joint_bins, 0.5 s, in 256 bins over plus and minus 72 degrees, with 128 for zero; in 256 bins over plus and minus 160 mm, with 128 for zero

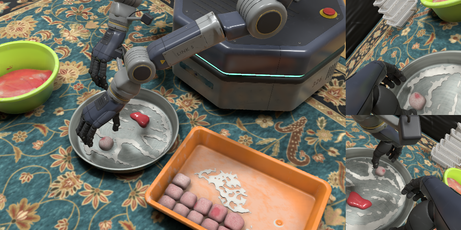R joints 67 43 -126 86 4 -34 74, 435 -136 111, -1 21 -98, 100 5 0, 70, tips 15 4 125, 21 89 125, 4 89 125, -13 90 122, -27 91 108. L joints -24 32 -5 36 -4 -31 11, 567 -30 75, 0 0 -100, -93 36 0, 58, tips 15 -10 125, 21 -83 126, 4 -84 125, -12 -84 122, -28 -86 109. Torso joints 15. Camera 885 601 897, -45 -50 -74, -74 67 0

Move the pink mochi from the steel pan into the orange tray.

128 128 128 128 128 128 128 186 128 128 128 128 128 128 128 128 128 128 128 128 128 128 128 127 136 128 100 124 148 133 154 128 128 128 128 128 128 128 128 128 128 128 128 128 128 128 128
